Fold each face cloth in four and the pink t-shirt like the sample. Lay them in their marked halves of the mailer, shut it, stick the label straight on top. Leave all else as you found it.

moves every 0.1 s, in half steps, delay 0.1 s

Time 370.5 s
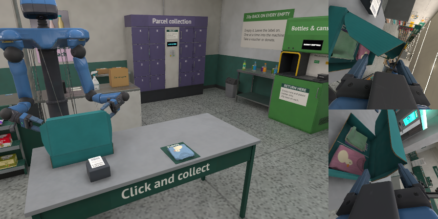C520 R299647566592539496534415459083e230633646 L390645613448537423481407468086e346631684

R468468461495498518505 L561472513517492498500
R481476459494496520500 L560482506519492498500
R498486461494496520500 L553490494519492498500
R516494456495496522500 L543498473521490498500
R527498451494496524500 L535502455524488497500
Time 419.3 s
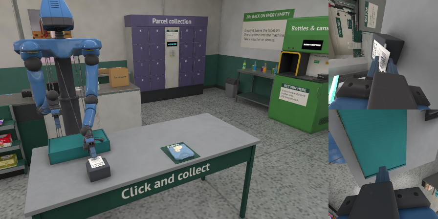C520 R309666597514595473544469415000e252653660 L387694541544546423477589540025e351635660

hold
L500500500500500500495
hold
L500500500500500500495
hold
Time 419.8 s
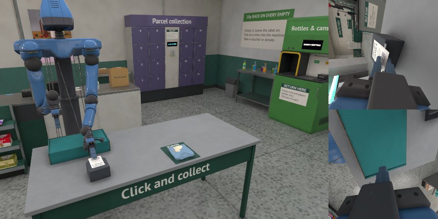C520 R309666597514595473544469415000e252653660 L387694541544546423477589540010e351635660

L500498500500500500497
hold
L499504502500500500497
hold
hold
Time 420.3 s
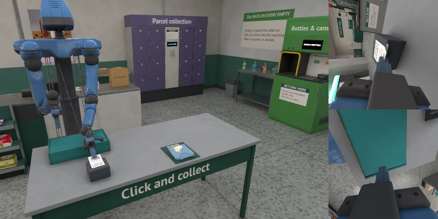C520 R308666598514595473544469416000e252653660 L387692541544544422478590538000e351635660

hold
R501500498 L498506504
L498496504
L496482503
L496468503
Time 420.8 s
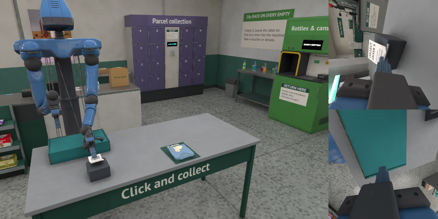C520 R309666597514595473544469415000e252653660 L387691542544545422478589539000e351637662

L497466505
L496468507
L495466506498502499500
L495470511496502498500
L494470512
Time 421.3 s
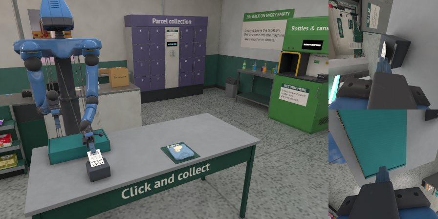C520 R309666597514595473544469415000e252653660 L386683543543545422478589539000e350640666

L493472514496500498500
L494476512
L495486511
L497490505
L499498502
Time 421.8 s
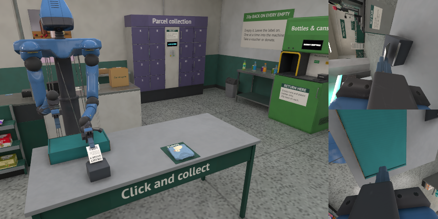C520 R309666597514595473544469415000e252653660 L384676546544543421479590537000e349643672

hold
hold
R505502496 L492486512
R507504490501500498500 L481474524
R509504487504498497500 L472470537
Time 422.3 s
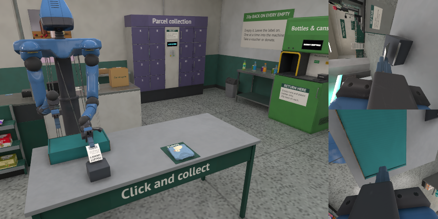C520 R309667596514595473544469415000e253653659 L383675548544543421479590537000e348645675

R512506486506498496500 L466470543500502500500
R513508484 L463482546
R514508482504500497500 L460494547
R515506483505498496500 L459500549
R515506483505498496500 L461500550
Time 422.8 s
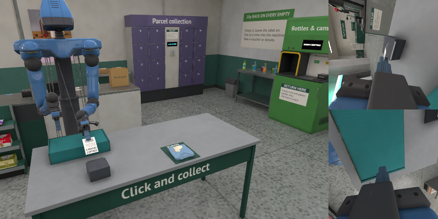C520 R313669592517596477544472415000e256653655 L373670560543543420479590538000e344650688

R514508482505498498500 L461500550
R514508482505500498500 L459500549498502499500
R513506484505500496500 L460502551
R513506484505498496500 L459502553
R514506482504498497500 L457500552
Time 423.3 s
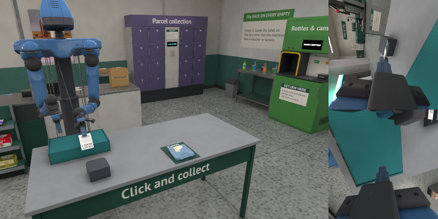C520 R317671587520596482544475414000e259652651 L362670575542542420480591537000e343653703

R514508482504500497500 L457500552500502500500
R514508482505500496500 L456502554
R514506482505498496500 L454504555
R513506484505498498500 L454504555
R513508484505498498500 L455504556
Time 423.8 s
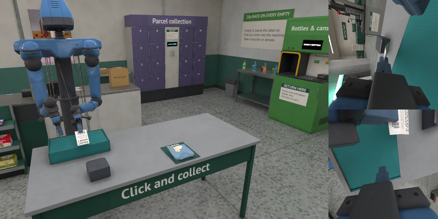C520 R320673582524596487545477413000e262650646 L349670590542542419480591537000e344653716

R514508482504498497500 L455504558
R515506483505500496500 L454504555500502500500
R511504488504500497500 L464504544
R506504492 L475502530
R503502495501500498500 L487502516
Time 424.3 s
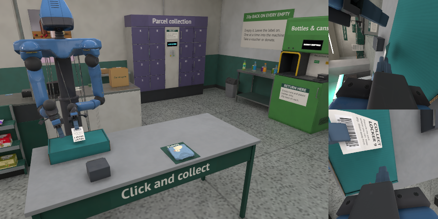C520 R324675578526596491545480413000e264649642 L339671603541542419481591537000e348653723

R501500498 L495500504
hold
hold
R510500507499500502500 L501506498
R520500513499500506500 L502514496
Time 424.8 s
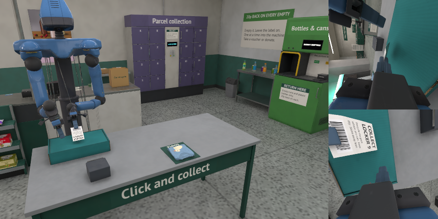C520 R324675577526596492545480413000e265649642 L337671605541542419481591537000e349653724

R529500517498502508500 L504518497
R533502519498502508500 L503522499
R534504522498500508500 L499524502
R532502521498502508500 L497522505
R528502519498502508500 L495518509
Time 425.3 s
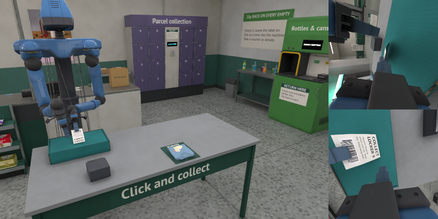C520 R333676583519598490545482413000e270648642 L337677605541542419481591537000e349653724

R527506518498500508500 L495518511
R525506517498502508500 L494520512498502499500
R524506515498502508500 L495520511
R521514515499500506500 L495520509498500499500
R519522515500500504500 L496522507496500498500
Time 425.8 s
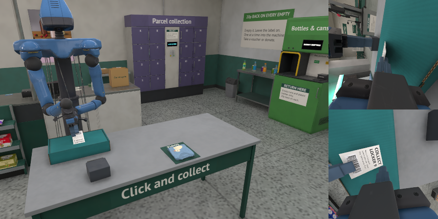C520 R340678587511599488545484412000e275646642 L336683608541541418481591537000e350652725

R518530514498500504500 L496522507
R516534513498500504500 L497520505498500499500
R511528510 L498516504
R506518505499502502500 L497512501498500499500
R504510502
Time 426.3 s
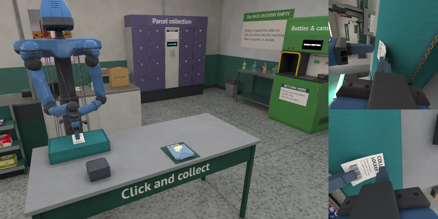C520 R344685590508599487546485412000e276646644 L335688609541539418482592535000e351652726

hold
L500498500
hold
hold
hold
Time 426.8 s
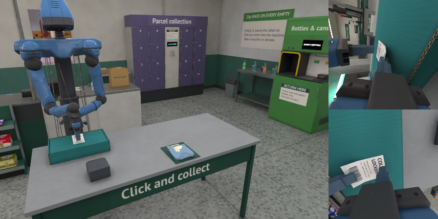C520 R344686591507599486545485412000e277646644 L335689609541538417483592534000e351652725

R499504502
R499510502
R500514500
R500514500
R499516502
R499516502
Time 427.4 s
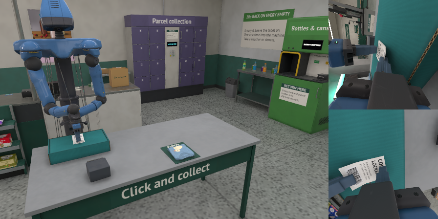C520 R344689591507599486545485412000e276647644 L335689609541538417483592534000e351652725

R500512500
R500508500
R500508500
hold
hold
L500498500500500500516
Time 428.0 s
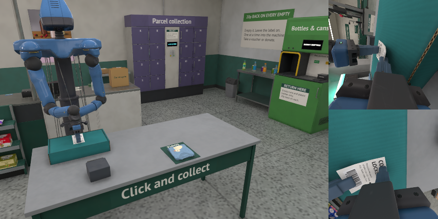C520 R344691591507599486545485412000e276647644 L335689609541538417483592534000e351652725

L500494500
L501490498
L500490500502500501500
L497492505504500502500
L495496511507500504500
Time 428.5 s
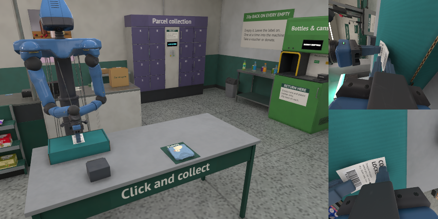C520 R344691591507599486545485412000e276647644 L335687610541539418482592535016e351652726

L495496513509502505500
L494496517511502505500
L493496519512502506500
L493496519512502506500
L494496515511502505500
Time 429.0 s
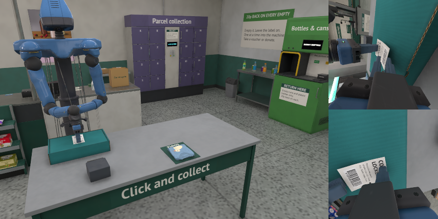C520 R344691591507599486545485412000e276647644 L333685614538549421479587544016e352652728

L495498509507502504500
L498500504
hold
hold
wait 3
L502500496
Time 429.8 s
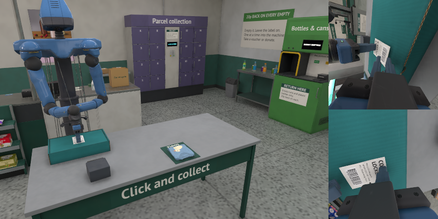C520 R344691591507599486545485412000e276647644 L332685616536553423477585548016e353652729

hold
hold
hold
L520490506506502501503
L540480514512506504509
L560472520514510507500
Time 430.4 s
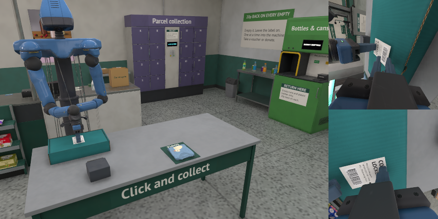C520 R344691591507599486545485412000e276647644 L334684616535554424477584549016e353651730

L570468521517510506516
L576468519517510506500
L578472515515510506507
L579476512513508505500
L580478510512506504507
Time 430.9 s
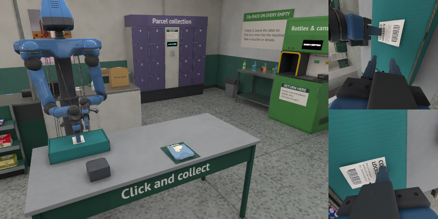C520 R344691591507599486545484412000e276647644 L355675622523568431478573564038e344649741

R497508505 L582476506511506501500
R495506509 L583478505509506500507
R494508512 L584480503510504503500
R493508514 L587480502510504503507
R492508516 L588482500511506501500
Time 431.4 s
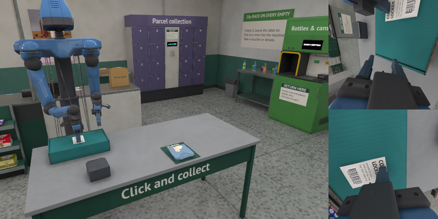C520 R344691592507599486545484412000e275647645 L375670624518574436479567571052e336651732

R493508514 L587486497511506501507
R493508514 L587488493511504501500
R493506514 L585490492510504503503
R491506513 L569492493508504502500
R492506512 L547496495506502501500
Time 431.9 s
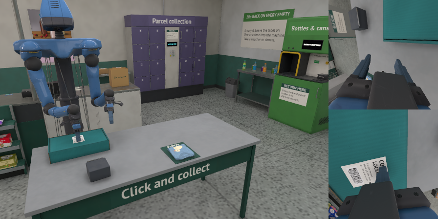C520 R342691596507599486545484412000e272649648 L401666622512581443482559579069e348653709

R493506510 L523498498
hold
hold
hold
R498506504 L501500498
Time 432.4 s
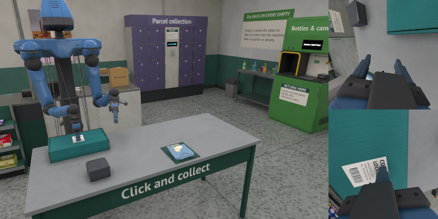C520 R341691597507599486545484412000e272649648 L406665622512582444482557580069e350653707

hold
hold
R499498502
R498492504
R495486509
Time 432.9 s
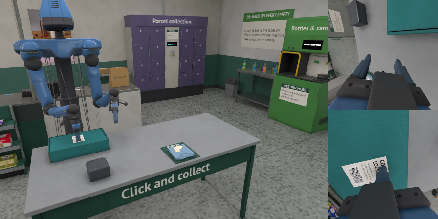C520 R341691597507599486545485412000e272649648 L406665622512582444482557580069e350653707

R490484520
R481492533
R477500540
R484508532
R491512518
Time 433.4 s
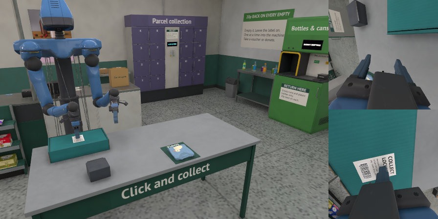C520 R338689603507599486545485412000e268651652 L406665622512582444482557580069e350653707

R496514507 L500500500
R501516503
hold
R500506500
hold
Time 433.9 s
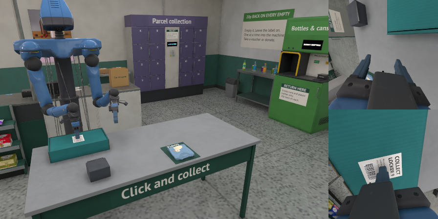C520 R337691606507599486545484412000e265651654 L406665622512582444482557580069e350653707

R500504500
R500498500
R500490500
R496484507
R490484520
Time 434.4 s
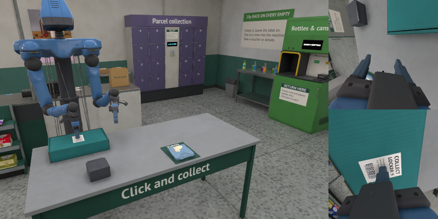C520 R337690606507599486545485412000e266651654 L406665622512582444482557580069e350653707

R483492534
R479498541
R484508532
R491514518
R496516507
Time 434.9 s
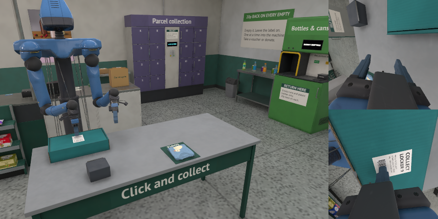C520 R332690615507599486545484412000e259653658 L406665622512582444482557580069e350653707

R499514502
R500510500
hold
hold
hold
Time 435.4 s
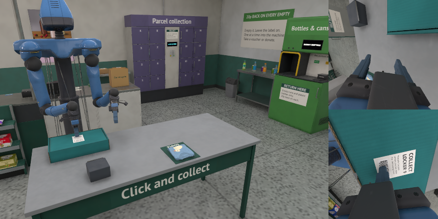C520 R332692615507599486545484412000e259653658 L406665622512582444482557580069e350653707

R500506500
hold
R500508500
hold
R502508496
R504508493
R505506489
R508508484
R509508482
R507508481
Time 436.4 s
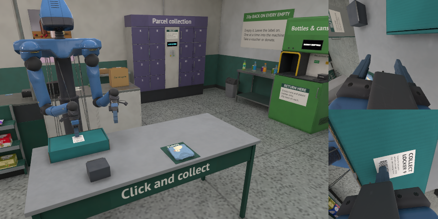C520 R333691613507599487545485412000e261652657 L406665622512582444482557580069e350653707

R507508481
R506508483
R506508488
R505508491
R502508492
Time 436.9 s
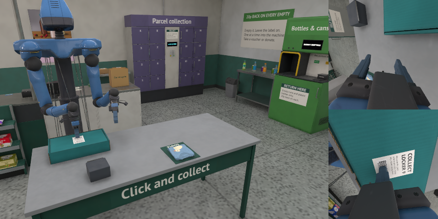C520 R335691610507599487545485412000e263652656 L406665622512582444482557580069e350653707

hold
hold
hold
R500488496498500499510
R497470496498500499513
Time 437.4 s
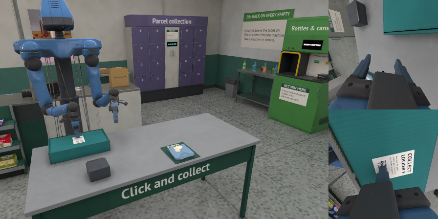C520 R335691610507599487545485412000e263652656 L406665622512582444482557580069e350653707

R494456495497498496500
R490454493497498496520
R487460491498500495500
R486468488497500492511
R481472484497498492500
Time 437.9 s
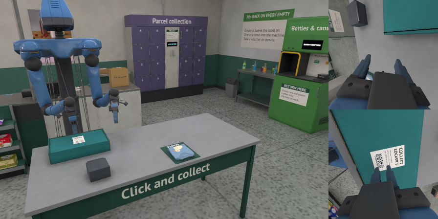C520 R332680607511598485545481413026e263652655 L406665622512582444482557580069e350653707

R479474480500498491507
R473476477500498491500
R468476475499498493507
R465478473499498493500
R462480469499498493507
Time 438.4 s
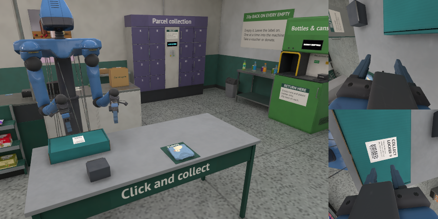C520 R324673600520597484545477414041e258652656 L406665622512582444482557580069e350653707

R457480466499498493500
R454482463499498493507
R450484458499498493500
R446486456500498491507
R441488454498500490500
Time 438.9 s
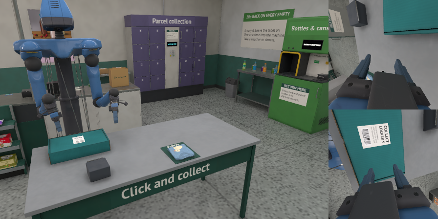C520 R311668590528595485545473415062e254653655 L406665622512582444482557580069e350653707

R438488450497500492508
R434490446499498493500
R430492444499498493507
R426494442499498493500
R427494440499498493503
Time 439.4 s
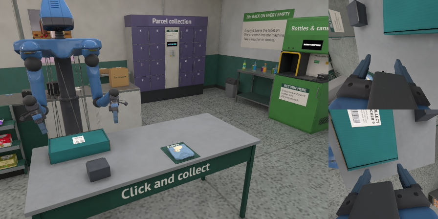C520 R292666575536592484544469416077e252652650 L406665622512582444482557580069e350653707

R438496450498500495500
R457498466499500497500
R479500485
R494498495
hold
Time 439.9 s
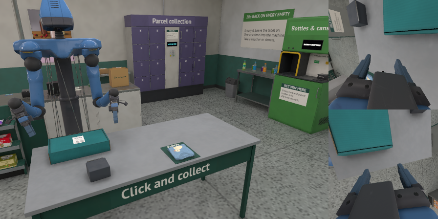C520 R282665566539591485543467416080e250651644 L406665622512582444482557580069e350653707

R502500501
hold
hold
hold
hold
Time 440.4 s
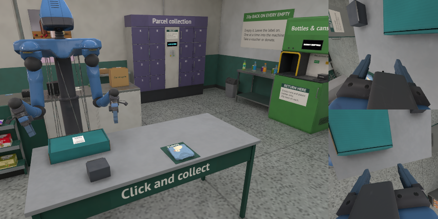C520 R282665566539591484543467416080e250651645 L406665622512582444482557580069e350653707

hold
hold
hold
hold
hold
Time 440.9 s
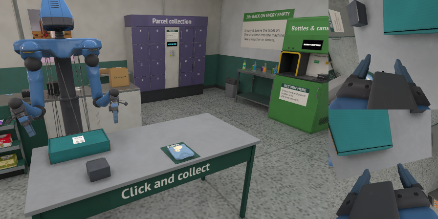C520 R282665566539591484543467416080e250651645 L406665622512582444482557580069e350653707

hold
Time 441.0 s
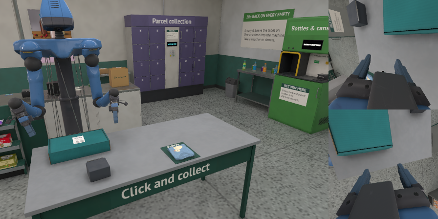C520 R282665566539591484543467416080e250651645 L406665622512582444482557580069e350653707

hold
hold
hold
hold
hold
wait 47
done
